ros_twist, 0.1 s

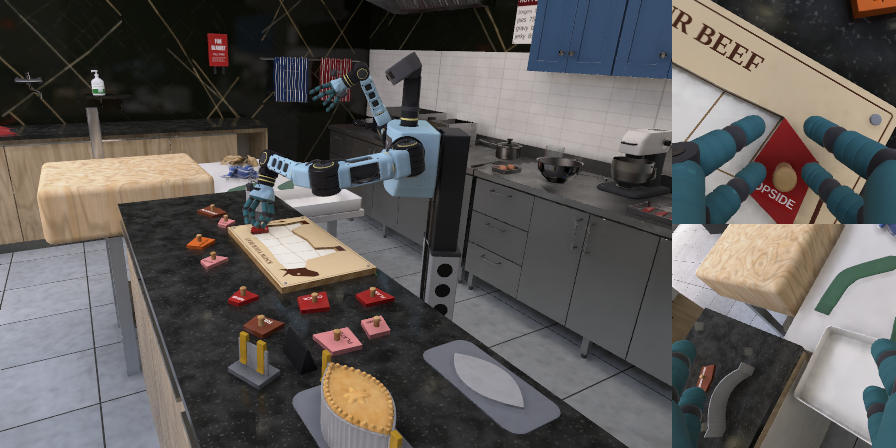R 397 -466 406, 80 -8 -60, -41 -80 -44, 112, tips 19 -66 131, 19 66 131, -19 66 131, -19 -66 131. L 573 171 50, 21 34 -92, 87 -50 2, 24, tips 19 20 131, 19 -20 131, -19 -21 131, -19 21 131. Base. Camera 258 1689 612, 2 -94 -34, -100 -4 3

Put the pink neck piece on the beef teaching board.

right_twist: {linear: {x: 0.000, y: 0.000, z: 0.000}, angular: {x: 0.00, y: 0.00, z: 0.00}}
right_gripper: {position: 0.112}
right_thumb: {thumb_x: 0.000, thumb_y: 0.000, thumb_z: 0.000}
right_index: {index_x: 0.000, index_y: 0.000, index_z: 0.000}
right_middle: {middle_x: 0.000, middle_y: 0.000, middle_z: 0.000}
right_ring: {ring_x: 0.000, ring_y: 0.000, ring_z: 0.000}
left_twist: {linear: {x: 0.031, y: 0.068, z: 0.127}, angular: {x: 0.00, y: 0.00, z: -0.44}}
left_gripper: {position: 0.028}
left_thumb: {thumb_x: 0.000, thumb_y: 0.000, thumb_z: 0.000}
left_index: {index_x: 0.000, index_y: 0.000, index_z: 0.000}
left_middle: {middle_x: 0.000, middle_y: 0.000, middle_z: 0.000}
left_ring: {ring_x: 0.000, ring_y: 0.000, ring_z: 0.000}
cmd_vel: {linear: {x: 0.000, y: 0.000}, angular: {z: 0.00}}
